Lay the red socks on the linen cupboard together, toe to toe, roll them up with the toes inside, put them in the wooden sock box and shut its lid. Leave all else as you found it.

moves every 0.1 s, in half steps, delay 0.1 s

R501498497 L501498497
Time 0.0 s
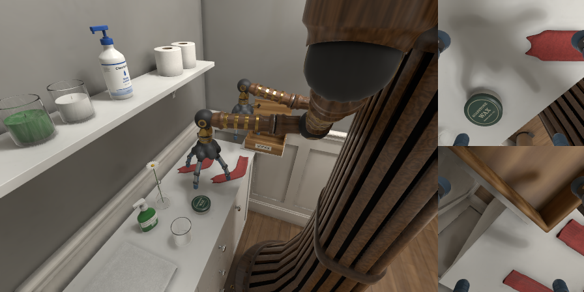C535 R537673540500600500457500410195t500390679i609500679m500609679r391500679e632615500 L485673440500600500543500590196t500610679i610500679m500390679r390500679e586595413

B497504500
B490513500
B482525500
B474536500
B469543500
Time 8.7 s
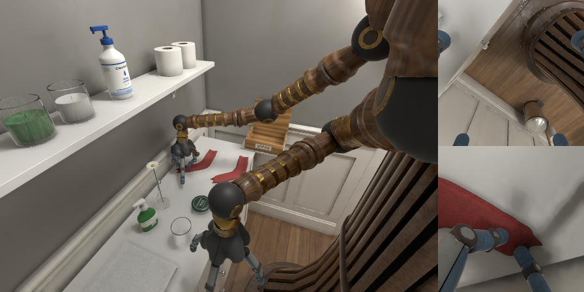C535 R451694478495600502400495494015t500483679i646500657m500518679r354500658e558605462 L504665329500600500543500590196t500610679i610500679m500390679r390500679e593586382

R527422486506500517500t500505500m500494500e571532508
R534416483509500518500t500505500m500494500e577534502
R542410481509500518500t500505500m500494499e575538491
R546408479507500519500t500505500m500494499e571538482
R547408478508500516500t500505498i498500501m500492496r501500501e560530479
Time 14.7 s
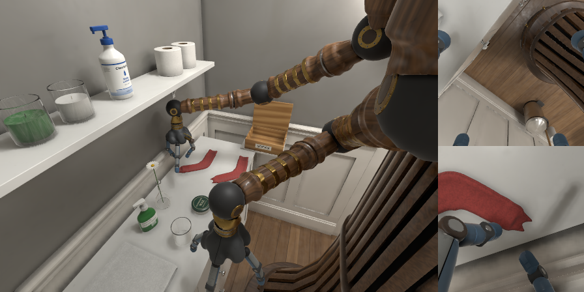C535 R448678479500600500400500499040t500470679i646500658m500530679r354500657e550588475 L504665329500600500543500590196t500610679i610500679m500390679r390500679e593586382

R511562498500496500500e492512484
R512566500e491512482
R510552501501498502500e491510482
R508534497
R503524498
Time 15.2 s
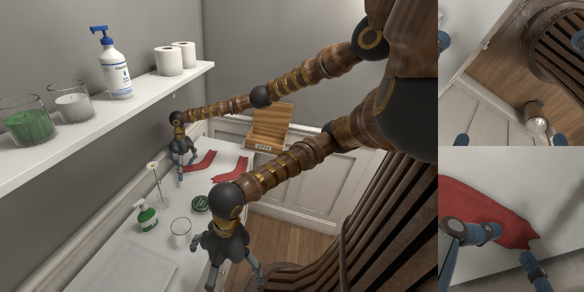C535 R450695479500600500400500496040t500470679i646500658m500530679r354500657e549592470 L504665329500600500543500590196t500610679i610500679m500390679r390500679e592586382

R503524498
R502524496
R501522497
hold
R503504498
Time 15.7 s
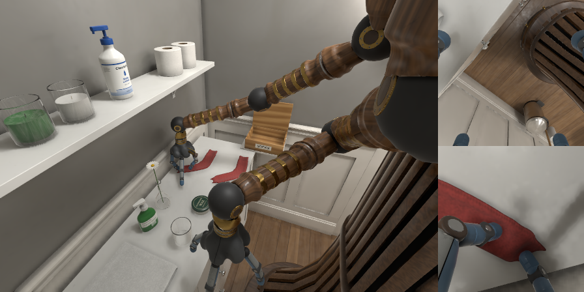C535 R450701479500600500400500496039t500471678i646500658m500529678r354500657e547593468 L504665329500600500543500590196t500610679i610500679m500390679r390500679e592586382

Rt500501500i499500501m500498500r501500501
Rt500504498i495500505m500493497r504500503
Rt500505498i493500506m500491496r508500507
Rt500505498i492500506m500492497
Rt500506498i491500507m500490496r508500506
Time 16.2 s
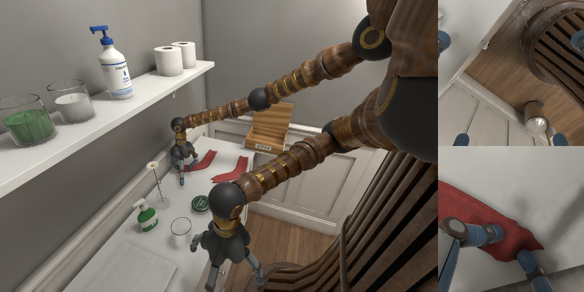C535 R450701479500600500400500496029t500475676i642500661m500524676r357500660e547593467 L504665329500600500543500590196t500610679i610500679m500390679r390500679e592586382

Rt500506498i494500504m500491496r508500506
R502492496502500503500t500505498i497500502m500492496r508500506
R502480496504500510500t500504499i499500501r508500505
R503466498m500497499r508500505
R506454499502500503500t500502500r504500503
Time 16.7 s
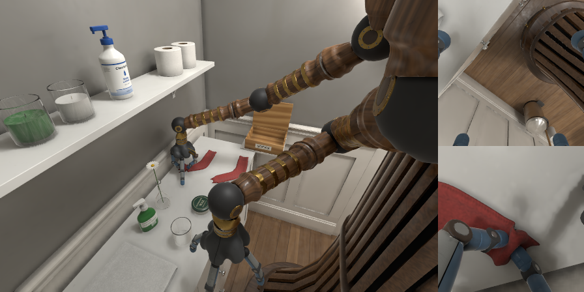C535 R450700479497600501400497496010t500483673i627500672m500512671r369500669e550594469 L503665329500600500543500590196t500610679i610500679m500390679r390500679e592586382

R512444493503500505500t500502500m500498500r506500503
R517434489505500511500r504500502e554506534
R527424486505500516500t500502500m500498500r499500499e573512537
R536416482506500517500t500502500m500497500e581516532
R544410480509500518500t500502500e583518524
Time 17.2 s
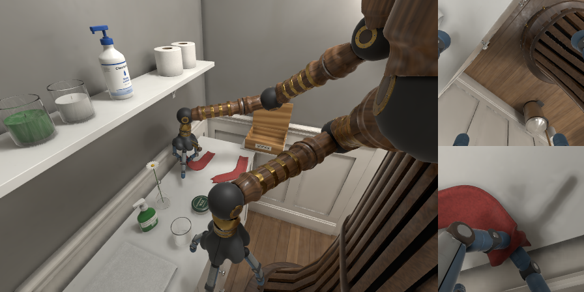C535 R453684478488599505401488496005t500485674i629500671m500510671r381500677e565597478 L503665329500600500543500590196t500610679i610500679m500390679r390500679e592586382

R547408478509500518500t500503499i499500500m500497499e580516519
R551410476507500515500t500503499m500497499e573514516
R551410476505500511500t500503499i499500500m500497499e562508513
R551410480503500508500i495500503e552498515
R552412484502498503500t500503499i493500504m500496499e542492519
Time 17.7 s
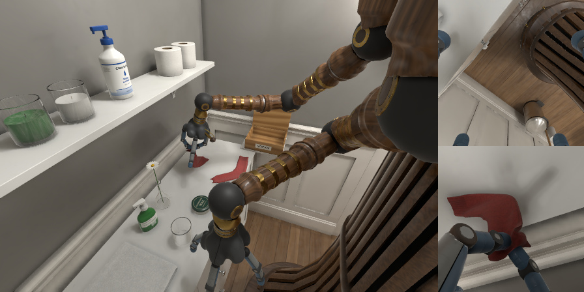C535 R466659473472595512404472494001t500487674i628500671m500508671r376500674e588601483 L504665329500600500543500590196t500610679i610500679m500390679r390500679e592587382

R556420491503494501500e537486522
R561430500503488498500t500504499m500496498e540480527
R567442510506482494500i498500501m500495497e545472531
R573452516506476491500t500505498i498500501
R583466524504472488500
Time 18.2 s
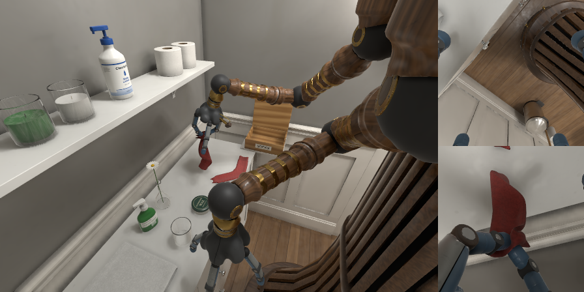C535 R484637473469594514406471483001t500488675i621500675m500508672r376500674e604596491 L504665329500600500543500590196t500610679i610500679m500390679r390500679e592587382

R590478531502472485500m500494497
R595488535501472483500i498500500
R599496538501472483500
R600500539500472481500t500505497i498500501e576454524
R600500539498472478500i497500501
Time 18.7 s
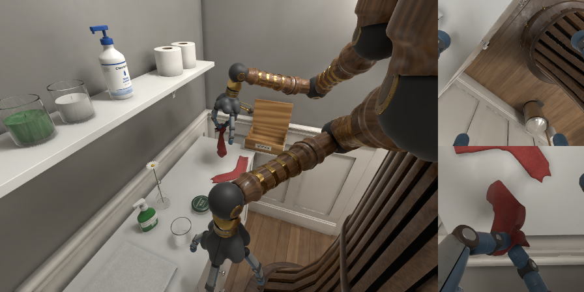C535 R506633481476597510410482460001t500488675i618500676m500508673r376500674e622589495 L504665329500600500543500590196t500610679i610500679m500390679r390500679e592587382

R595500540494472475500
R590500536493474474500
R581500532492476476500
R570500529493480481500
R557498523497488488500
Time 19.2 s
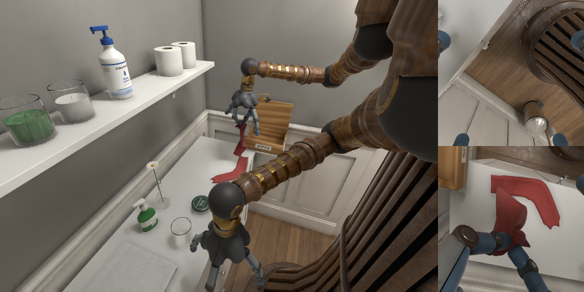C535 R532634491495600502421497439001t500488675i615500677m500508673r376500674e638577500 L504665329500600500543500590196t500610679i610500679m500390679r390500679e592587382

R546498516
R534498509
R522498505
R511498503
hold
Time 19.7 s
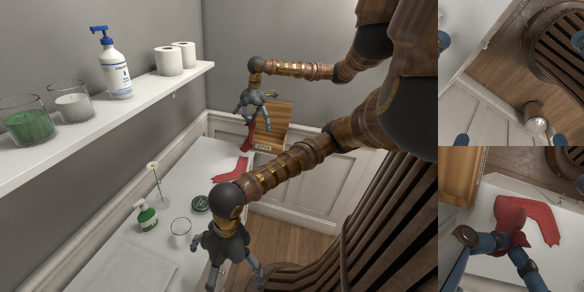C535 R543634496500600500424500435001t500488675i615500677m500508673r376500674e647573498 L504665329500600500543500590196t500610679i610500679m500390679r390500679e592587382

R501498497
hold
hold
hold
R502498496
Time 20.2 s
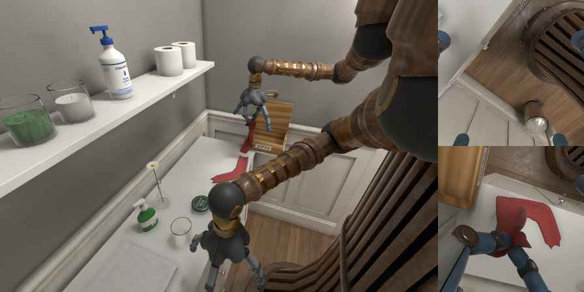C535 R543634496500600500424500435001t500488675i615500677m500508673r376500674e647573498 L504665329500600500543500590196t500610679i610500679m500390679r390500679e592587382

R502498496
hold
hold
hold
hold
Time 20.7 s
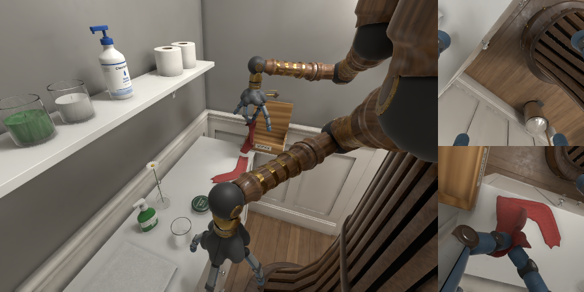C535 R544634496500600500424500435001t500488675i615500677m500508673r376500674e647573498 L504665329500600500543500590196t500610679i610500679m500390679r390500679e592587382

hold
hold
hold
hold
hold
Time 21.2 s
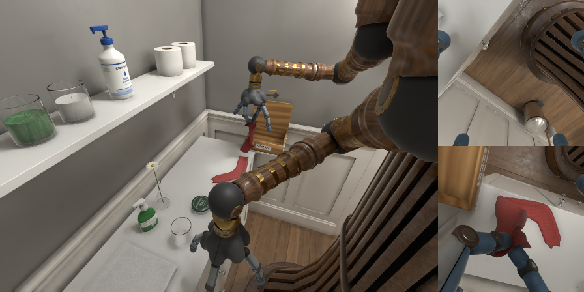C535 R544634496500600500424500435001t500488675i615500677m500508673r376500674e647573498 L504665329500600500543500590196t500610679i610500679m500390679r390500679e592587382

hold
hold
hold
hold
hold
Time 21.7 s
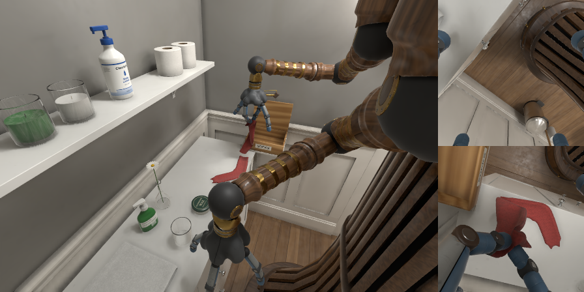C535 R544634496500600500424500435001t500488675i615500677m500508673r376500674e647573498 L504665329500600500543500590196t500610679i610500679m500390679r390500679e592587382

hold
hold
hold
hold
hold
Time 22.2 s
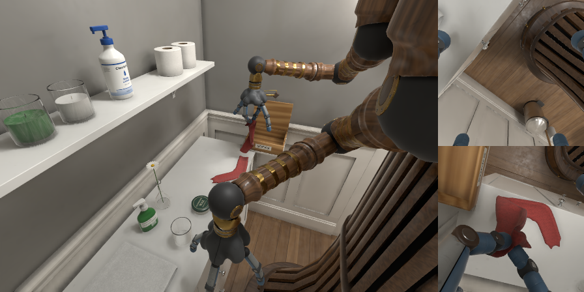C535 R544634496500600500424500435001t500488675i615500677m500508673r376500674e647573498 L504665329500600500543500590196t500610679i610500679m500390679r390500679e592587382

hold
hold
hold
hold
hold
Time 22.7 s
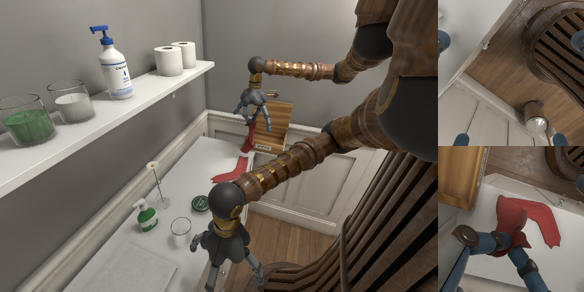C535 R544634496500600500424500435001t500488675i615500677m500508673r376500674e647573498 L504665329500600500543500590196t500610679i610500679m500390679r390500679e592587382

hold
hold
hold
hold
hold
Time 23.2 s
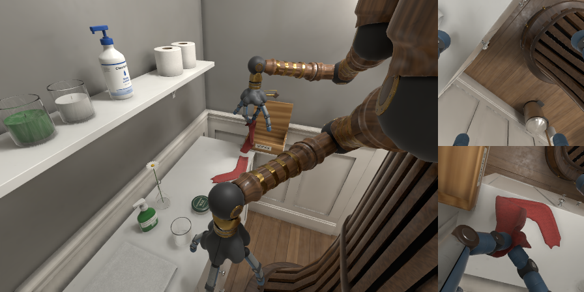C535 R544634496500600500424500435001t500488675i615500677m500508673r376500674e647573498 L504665329500600500543500590196t500610679i610500679m500390679r390500679e592587382

hold
hold
hold
hold
hold
hold
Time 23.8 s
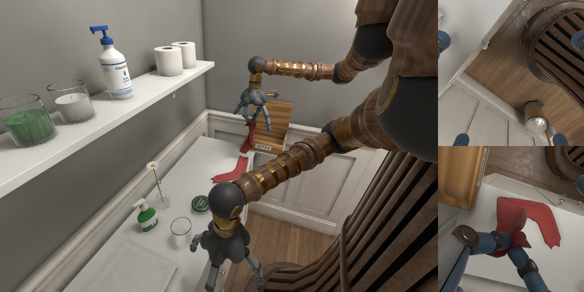C535 R544634496500600500424500435001t500488675i615500677m500508673r376500674e647573498 L504665329500600500543500590196t500610679i610500679m500390679r390500679e592587382

hold
hold
hold
hold
hold
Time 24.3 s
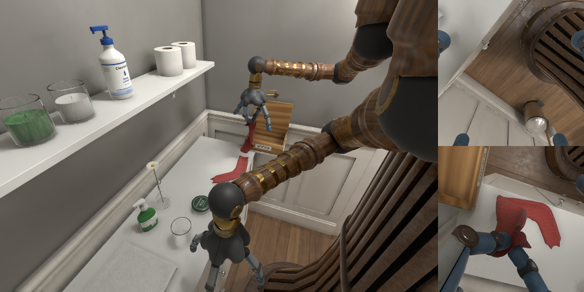C535 R544634496500600500424500435001t500488675i615500677m500508673r376500674e647573498 L504665329500600500543500590196t500610679i610500679m500390679r390500679e592587382

hold
R499508491500516500500e499488506
R496518486500530500500e496484509
R495522484500534500500e494502501
R493524485500534500500
R487528480500526500500
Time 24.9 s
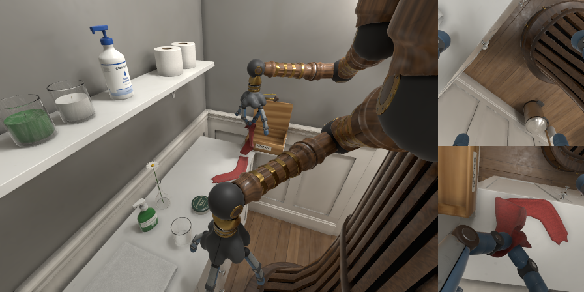C535 R543638494500600500414500449001t500488675i615500677m500508673r376500674e646572499 L504665329500600500543500590196t500610679i610500679m500390679r390500679e592587382

R480532475500514500500
R469532470
R462532465501502502500
R460534462
R462536465
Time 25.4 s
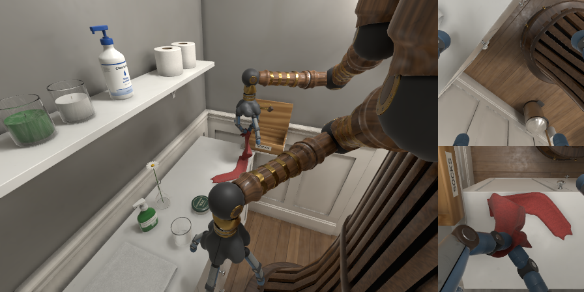C535 R535648487500600500408500462001t500488675i615500677m500508673r376500674e637582497 L504665329500600500543500590196t500610679i610500679m500390679r390500679e592587382

R466540467
R468546468
R469548470
R468546471500502500500
R468546471
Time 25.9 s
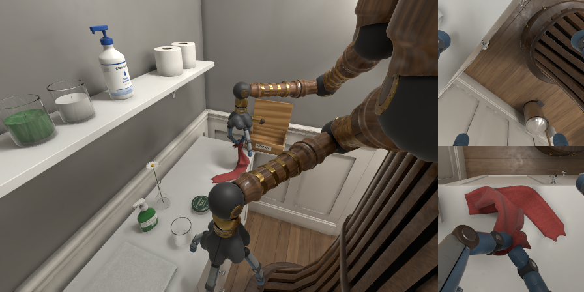C535 R525660479500600500408500462001t500488675i615500677m500508673r376500674e626589494 L504665329500600500543500590196t500610679i610500679m500390679r390500679e592587382

R469546470501502502500
R470546471
R470546471
R469546470
R469548470501502502500e467534473
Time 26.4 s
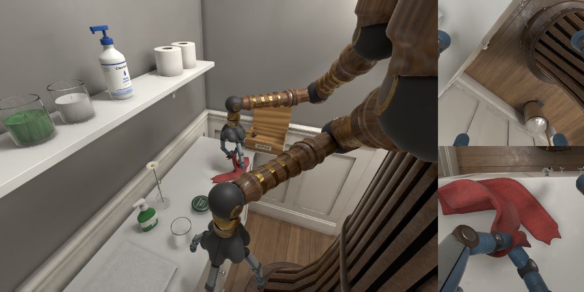C535 R516674472500600500407500463001t500488675i615500677m500508673r376500674e617597490 L504665329500600500543500590196t500610679i610500679m500390679r390500679e592587382

R469548470e468536468
R469546470501502502500
R470546471501504502500
R468548471
R469546472500502500500
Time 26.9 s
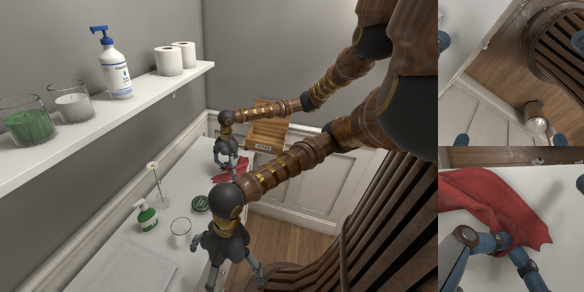C535 R508686465500600500406500465001t500488675i615500677m500508673r376500674e610603484 L504665329500600500543500590196t500610679i610500679m500390679r390500679e592587382

R470544471
R475536475501502502500
R479528478
R488514489
R499504494
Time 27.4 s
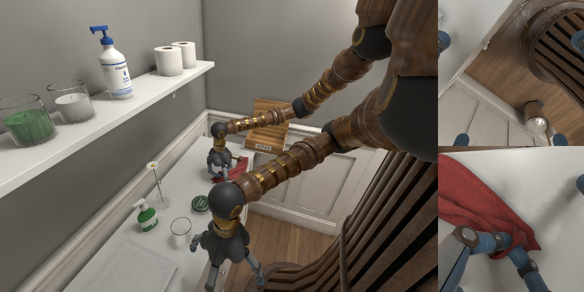C535 R500698458501600500406501467001t500488675i615500677m500508673r376500674e600608478 L504665329500600500543500590196t500610679i610500679m500390679r390500679e592587382

R502498496
hold
R502496499
R507488503500494500500
R511476507500486500500
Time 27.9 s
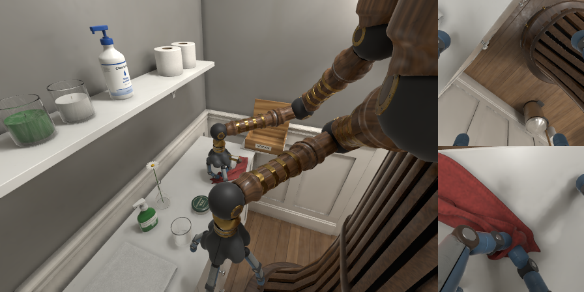C535 R500698458500600500406500466001t500488675i615500677m500508673r376500674e601608478 L504665329500600500543500590196t500610679i610500679m500390679r390500679e592587382

R521464515500480500500
R528454523500476500500
R532448525500474500500
R532448525500474500500
R532448525499474498500
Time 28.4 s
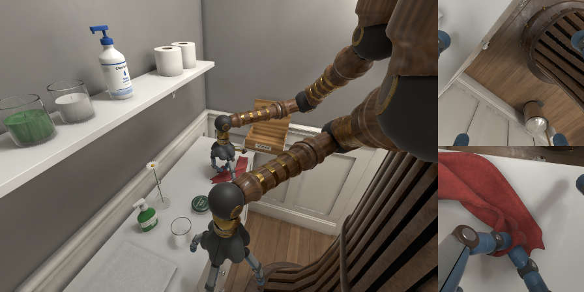C535 R506689463499600500414500449001t500488675i615500677m500508673r376500674e607602485 L504665329500600500543500590196t500610679i610500679m500390679r390500679e592587382

R533448527499474498500
R533450527500472500500e525452541
R535450526500470500500
R535448526501470497500
R533448527499470498500
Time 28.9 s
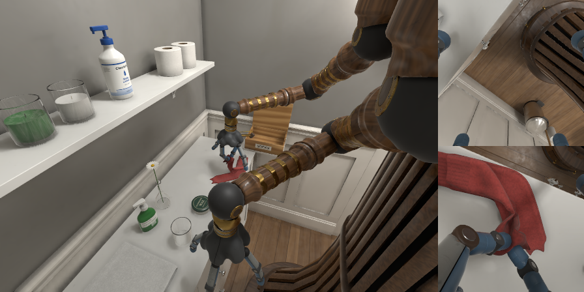C535 R516673472499600500433500426001t500488675i615500677m499508673r376500674e617587497 L504665329500600500543500590196t500610679i610500679m500390679r390500679e592587382

R532448525499470498500
R532448525499472498500
R532450525500472500500
R531454523500474500500
R525462517
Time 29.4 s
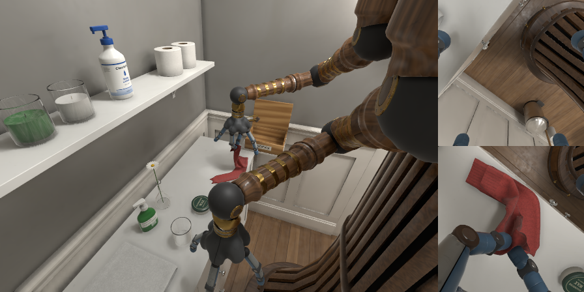C535 R524660479499600500456500410001t500488675i615500677m499508673r376500674e626574504 L504665329500600500543500590196t500610679i610500679m500390679r390500679e592587382

R516474511499496498500
R508486505
hold
hold
hold
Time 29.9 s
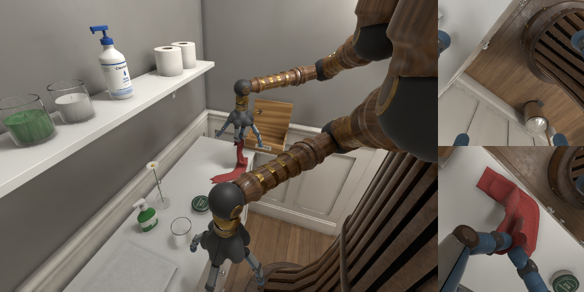C535 R527655482500600500459500409001t500488675i615500677m499508673r376500674e628571505 L504665329500600500543500590196t500610679i610500679m500390679r390500679e592587382

hold
hold
R508500490500508500500
R518504484500516500500
R527508476502518499500
R534510472503516501500
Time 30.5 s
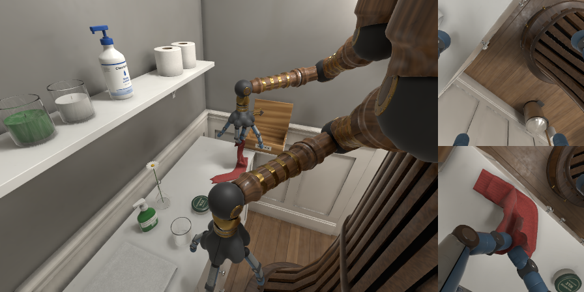C535 R529656480500600499454499411001t500488675i615500677m499508673r376500674e630573504 L504665329500600500543500590196t500610679i610500679m500390679r390500679e592587382

R536512471501516502500
R536512471500516500500
R529508475
R520506483499502498500
R511502491
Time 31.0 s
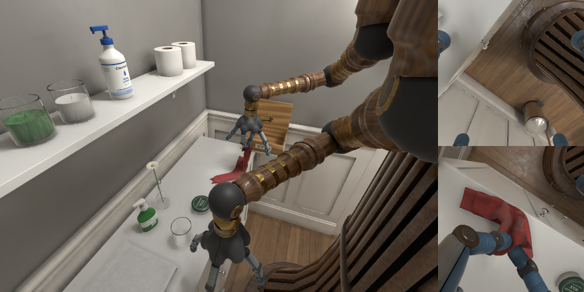C535 R538659474500600500442500418001t500488675i615500677m499508673r376500674e638577500 L504665329500600500543500590196t500610679i610500679m500390679r390500679e592587382

R504500495
hold
hold
hold
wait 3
R491512489500504500500
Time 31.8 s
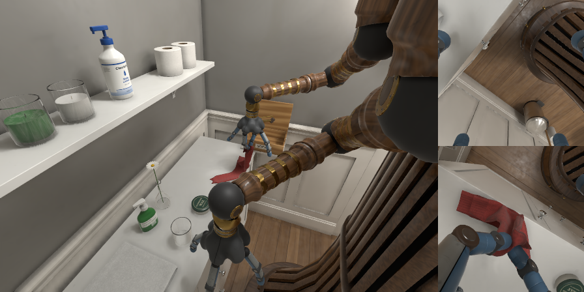C535 R539660473500600500442500418001t500488675i615500677m499508673r376500674e639577499 L504665329500600500543500590196t500610679i610500679m500390679r390500679e592587382

R481528481501508502500
R476534477501510502500
R476532477500510500500
R477532479500508500500
R477532479500508500500
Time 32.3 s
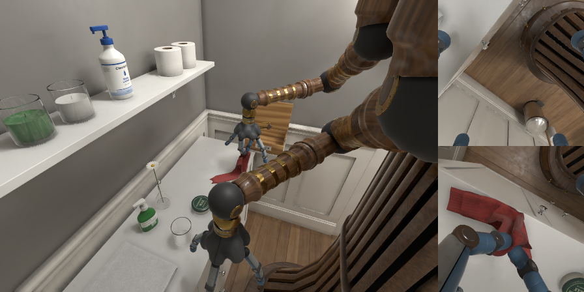C535 R534668468500600500436500423001t500488675i615500677m499508673r376500674e632585496 L504665329500600500543500590196t500610679i610500679m500390679r390500679e592587382

R477532479501510502500
R480528479503508501500
R489516486
hold
hold
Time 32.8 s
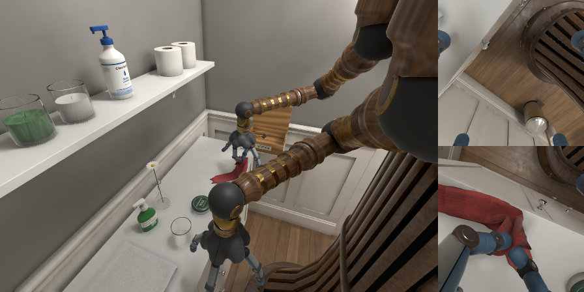C535 R529675464501600500432501427001t500488675i615500677m499508673r376500674e627590494 L504665329500600500543500590196t500610679i610500679m500390679r390500679e592587382

hold
hold
hold
R482512494500510500500
R461528491500520500500
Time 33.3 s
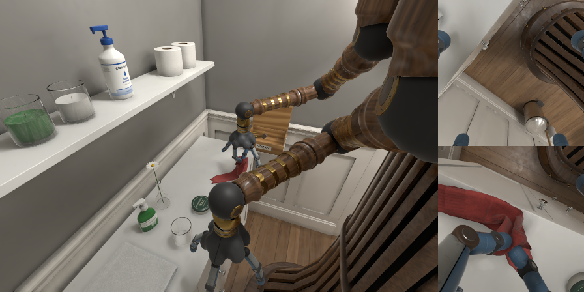C535 R529675464500600500432500427001t500488675i615500677m499508673r376500674e627590494 L504665329500600500543500590196t500610679i610500679m500390679r390500679e592587382

R453534489500522500500
R453534489501522502500
R455534488501524502500
R456534490501524502500
R458534489501524502500
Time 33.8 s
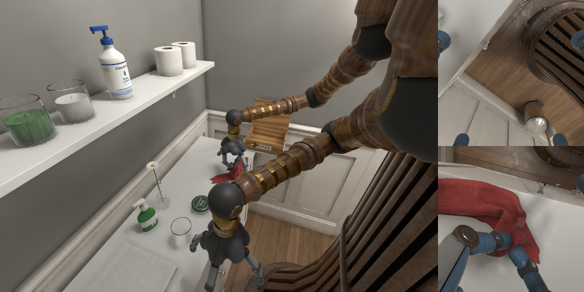C535 R517684462501600500418500443001t500488675i615500677m500508673r376500674e617600487 L503665329500600500543500590196t500610679i610500679m500390679r390500679e592587382

R457536487501524502500
R457538487501524502500
R458536486501524502500
R465532486501518502500
R474526488503510501500
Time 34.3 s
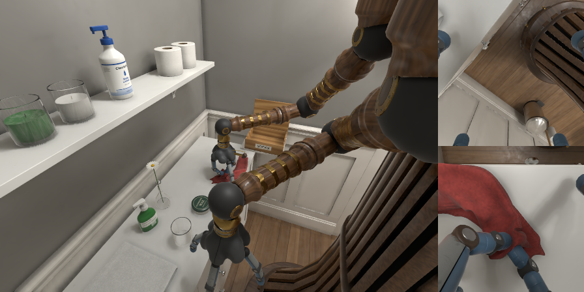C535 R505695460501600499407500463001t500488675i615500677m500508673r376500674e605608479 L504665329500600500543500590196t500610679i610500679m500390679r390500679e592587382

R486514492
hold
R502498499
hold
hold
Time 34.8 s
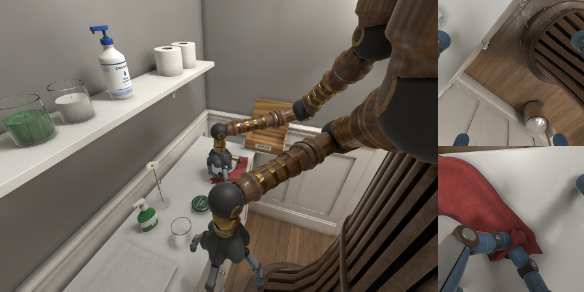C535 R501699458501600500406501467001t500488675i615500677m500508673r376500674e602610476 L504665329500600500543500590196t500610679i610500679m500390679r390500679e592587382

hold
R499498498
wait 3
Rt500503498i503500499m500496498r497500498
R501496497t500495501i514500493m500507502r487500491
Rt500485503i522500487m500519505r480500485
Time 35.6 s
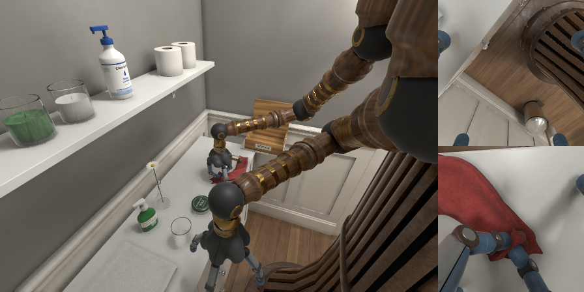C535 R501699458500600500406500467001t500488675i615500677m500508673r376500674e602610476 L504665329500600500543500590196t500610679i610500679m500390679r390500679e592587382

R501494497t500482504m500522506r482500487
Ri516500489r488500490
R502492499t500494501i511500492m500509502r494500495
R502482499i508500494r495500496
R499468498i505500496
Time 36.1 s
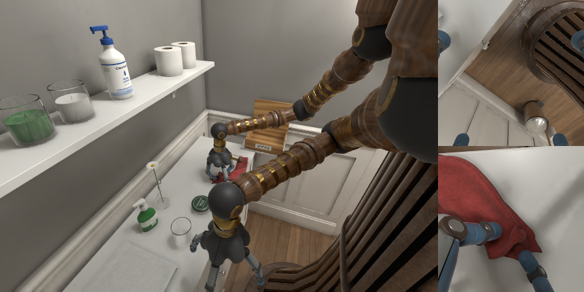C535 R501698458500600500406500467040t500469679i641500662m500529679r361500663e602610476 L504665329500600500543500590196t500610679i610500679m500390679r390500679e592587382

R496460500
R490460504r497500497
R486466508
R483474511r498500498
R488486507
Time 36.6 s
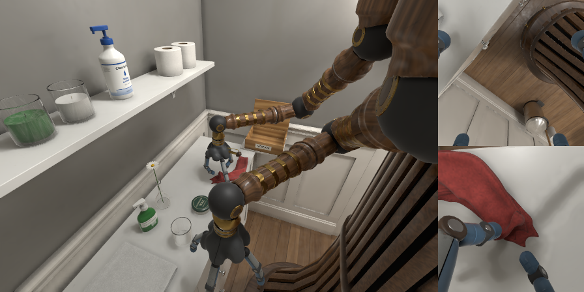C535 R499688460500600500406500467042t500469679i646500657m500531679r355500659e600608479 L504665329500600500543500590196t500610679i610500679m500390679r390500679e592587382

hold
hold
hold
R502496496
R501502494
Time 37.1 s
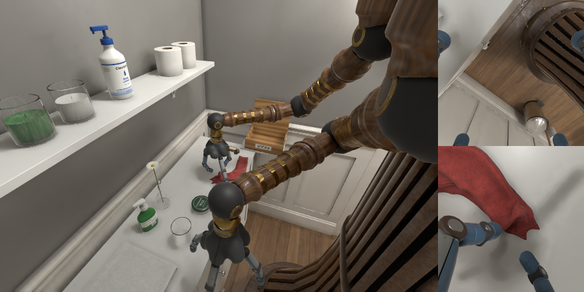C535 R497687461500600500406500467042t500469679i646500658m500531679r354500658e599607480 L504665329500600500543500590196t500610679i610500679m500390679r390500679e592587382

R503524486
R505546478500498500500
R506548480
R505540485
R502534492
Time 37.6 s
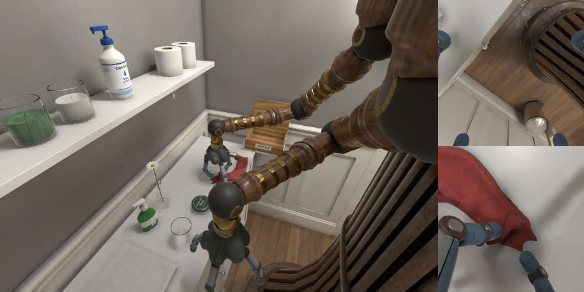C535 R498695458501600500406501466042t500469679i646500658m500531679r354500658e599609476 L504665329500600500543500590196t500610679i610500679m500390679r390500679e592587382

R501530497
R502518499
hold
hold
hold
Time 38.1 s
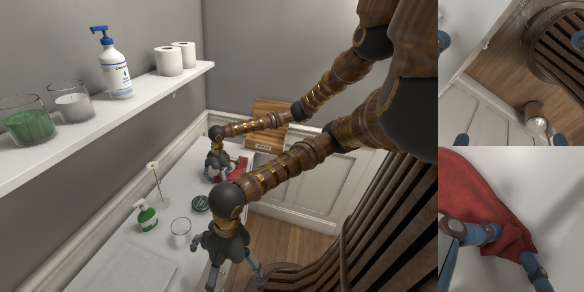C535 R498701457501600500406501466040t500471678i646500658m500531679r354500658e598611474 L504665329500600500543500590196t500610679i610500679m500390679r390500679e592587382

Rt500503501m500495500
R501504497499500503500
Rt500503501
Rt500503501m500495500
R500504496t500502501m500495500
Rt500502501m500495500
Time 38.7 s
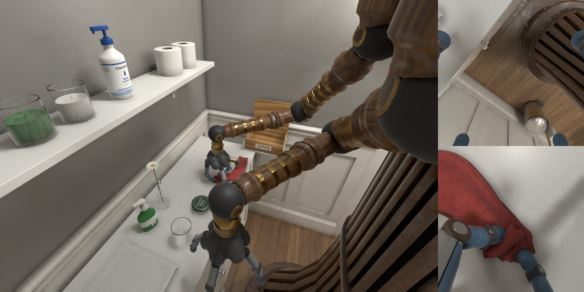C535 R498701458501600500406501466028t500477678i646500658m500525679r354500658e599611475 L504665329500600500543500590196t500610679i610500679m500390679r390500679e592587382

Rt500502501m500495500
Rt500502501m500495500
Rt500502501m500495500
Rt500502501m500495500
Rt500502501m500495500
